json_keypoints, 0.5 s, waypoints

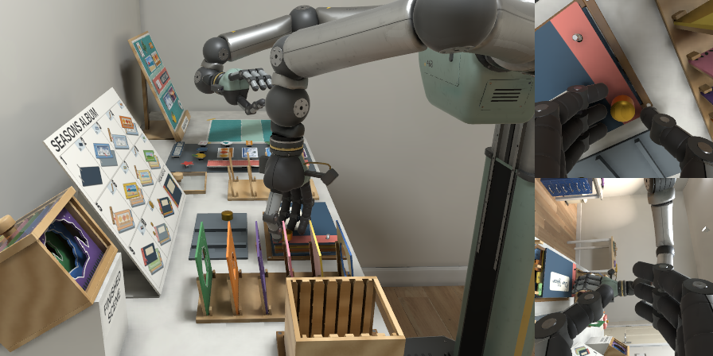R 531 -92 230, -55 84 -1, -1 0 100, 20, tips 0 -20 145, 23 18 146, 0 18 147, -23 18 147. L 513 267 50, 0 1 -100, 60 80 0, 33, tips 0 26 145, 23 -24 147, 0 -25 147, -23 -24 146. Base. Camera 628 1124 471, -9 -93 -35, -100 9 1
{"right": {"points": [596.4, -192.2, 230.4, 530.7, -91.9, 209.9, 530.3, -91.9, 249.5], "thumb": [0.0, -19.7, 145.0], "index": [23.0, 17.8, 146.3], "middle": [0.0, 17.6, 146.6], "ring": [-23.0, 17.8, 146.6]}, "left": {"points": [513.4, 266.7, 169.6, 529.1, 288.6, 49.7, 497.5, 246.1, 49.5], "thumb": [0.0, 25.9, 145.3], "index": [23.0, -24.2, 146.7], "middle": [0.0, -24.8, 146.7], "ring": [-23.0, -23.8, 146.1]}, "base": [0.0, 0.0, 0.000]}

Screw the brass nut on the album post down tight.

{"right": {"points": [596.5, -192.0, 230.0, 530.9, -91.7, 209.5, 530.5, -91.7, 249.3], "thumb": [0.0, -20.1, 144.9], "index": [23.0, 18.4, 146.1], "middle": [0.0, 17.7, 146.5], "ring": [-23.0, 17.6, 146.8]}, "left": {"points": [511.2, 266.9, 170.0, 497.1, 290.6, 50.3, 524.8, 245.4, 49.8], "thumb": [0.0, 25.7, 145.3], "index": [23.0, -24.5, 146.8], "middle": [0.0, -24.6, 146.8], "ring": [-23.0, -24.1, 146.2]}}
